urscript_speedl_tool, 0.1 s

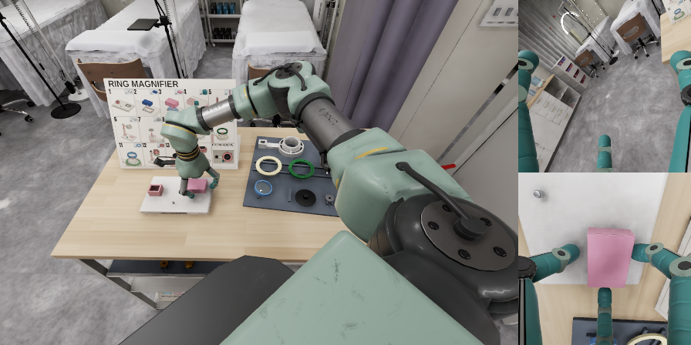R -189 585 456, -2 100 5, 47 -4 88, 63, tips 0 -39 146, 34 20 147, -34 20 146. L -515 304 -203, -41 10 91, 90 19 39, 142, tips 0 82 147, 71 -41 147, -71 -41 147. Base. Head -40 49. Camera 1425, 0 75 66, 100 0 0

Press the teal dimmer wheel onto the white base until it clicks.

speedl(in_tool([-0.004, 0.008, -0.028, 0.00, 0.00, 0.00]), a=5) # right
rq_move(143) # right
set_thumb([0.000, 0.000, 0.000]) # right
set_index([0.000, 0.000, 0.000]) # right
set_middle([0.000, 0.000, 0.000]) # right
speedl(in_tool([0.000, 0.000, 0.000, 0.00, 0.00, 0.00]), a=5) # left
rq_move(0) # left
set_thumb([0.000, 0.000, 0.000]) # left
set_index([0.000, 0.000, 0.000]) # left
set_middle([0.000, 0.000, 0.000]) # left
set_base([0.000, 0.000, 0.00])
set_head([0.00, 0.00])
